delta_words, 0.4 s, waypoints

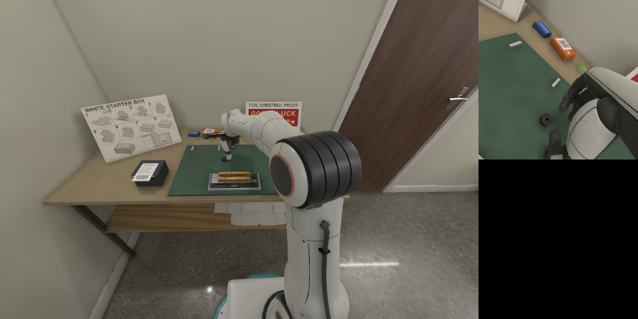R -67 539 673, 1 100 -1, -22 1 98, 24, tips 23 35 154, 24 99 156, 9 62 106, -14 57 94, -30 55 84. Base. Head -3 40. Camera 590, 0 64 77, 100 0 0

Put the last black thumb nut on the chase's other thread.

R left 1 down 4 away 1 tipaway 1 open 1t500500500i500500500m500500499r500500499l500500500 B500500500
